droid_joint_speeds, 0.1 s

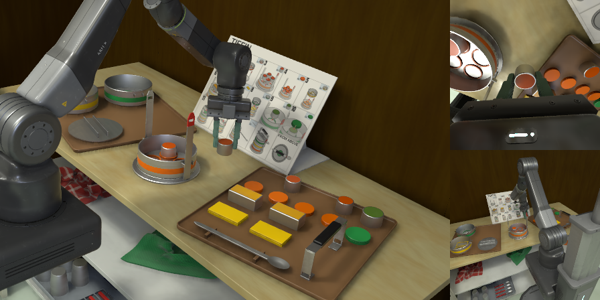R joints -3 49 78 -8 60 -38, 593 -61 859, -12 -13 -99, 71 -70 1, 41. Torso joints 434. Base. Camera -431 -1011 1552, 65 60 -46, 71 -69 10

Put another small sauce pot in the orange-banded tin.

[-0.36, -0.33, 0.49, 0.05, -0.12, 0.35, 0.75, 0.000, 0.000, 0.000, 0.00]
